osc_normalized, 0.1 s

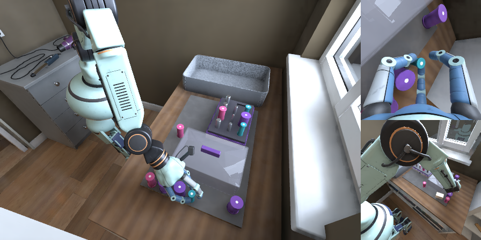R 569 -355 73, 69 -11 -71, 21 -91 35, 29, tips 0 -19 146, 24 14 146, -17 11 147. Base. Camera 613 -547 638, -26 62 -74, 93 37 -1

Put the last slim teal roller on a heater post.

[0.000, 0.000, 0.037, 0.000, 0.000, 0.000, 0.80, 0.000, 0.000, 0.000, 0.000, 0.000, 0.000, 0.000, 0.000, 0.000, 0.000, 0.000, 0.000]
